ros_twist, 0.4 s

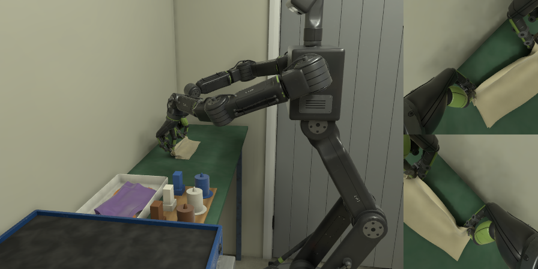R 569 -262 36, -27 -4 -96, 95 13 -27, 0, tips 12 43 121, 24 48 125, 6 57 123, -10 43 56, -22 42 51. L 579 -70 34, -26 4 -96, -95 17 26, 0, tips 18 -47 122, 26 -57 127, 5 -50 121, -10 -43 56, -22 -41 51. Base. Camera 177 1385 532, 17 -94 -28, -98 -17 -2

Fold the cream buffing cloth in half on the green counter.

right_twist: {linear: {x: 0.009, y: -0.001, z: -0.013}, angular: {x: 0.00, y: 0.03, z: 0.00}}
right_gripper: {position: 0.000}
right_thumb: {thumb_x: 0.000, thumb_y: 0.000, thumb_z: 0.000}
right_index: {index_x: 0.000, index_y: 0.000, index_z: 0.000}
right_middle: {middle_x: 0.000, middle_y: 0.000, middle_z: 0.000}
right_ring: {ring_x: 0.000, ring_y: 0.000, ring_z: 0.000}
right_little: {little_x: 0.000, little_y: 0.000, little_z: 0.000}
left_twist: {linear: {x: 0.006, y: -0.002, z: -0.012}, angular: {x: 0.00, y: 0.03, z: 0.00}}
left_gripper: {position: 0.000}
left_thumb: {thumb_x: 0.000, thumb_y: 0.000, thumb_z: 0.000}
left_index: {index_x: 0.000, index_y: 0.000, index_z: 0.000}
left_middle: {middle_x: 0.000, middle_y: 0.000, middle_z: 0.000}
left_ring: {ring_x: 0.000, ring_y: 0.000, ring_z: 0.000}
left_little: {little_x: 0.000, little_y: 0.000, little_z: 0.000}
cmd_vel: {linear: {x: 0.000, y: 0.000}, angular: {z: 0.000}}
